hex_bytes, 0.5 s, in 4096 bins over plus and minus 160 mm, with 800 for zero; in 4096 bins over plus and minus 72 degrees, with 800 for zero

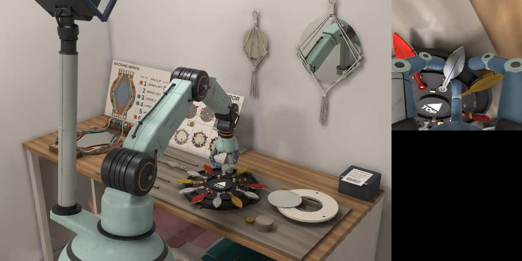R 110 910 1801, 1 100 5, 96 0 -28, 42, tips 0 -29 133, 25 14 133, -25 14 132. Base. Camera 950, -1 38 92, 100 2 0

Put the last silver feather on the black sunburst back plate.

80C6D854F8017F86D4B4F800800800800800800800800800800800800
